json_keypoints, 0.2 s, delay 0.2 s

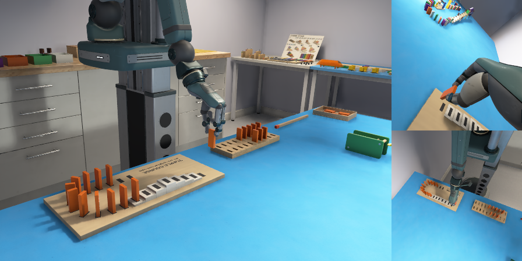R 52 524 136, 0 2 -100, 2 100 2, 9, tips 16 29 125, 15 62 126, 7 44 68. Base. Camera 725 1128 433, -67 -67 -31, -71 70 2
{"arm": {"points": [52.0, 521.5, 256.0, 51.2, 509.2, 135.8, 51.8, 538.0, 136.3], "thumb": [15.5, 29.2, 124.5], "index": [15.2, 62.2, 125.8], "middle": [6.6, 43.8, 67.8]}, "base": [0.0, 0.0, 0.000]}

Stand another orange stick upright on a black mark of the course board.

{"arm": {"points": [51.8, 521.6, 256.0, 51.3, 513.6, 135.9, 51.7, 533.6, 136.2], "thumb": [15.4, 34.9, 123.5], "index": [16.3, 56.6, 124.5], "middle": [6.6, 43.8, 67.6]}, "base": [118.5, 0.0, 0.001]}
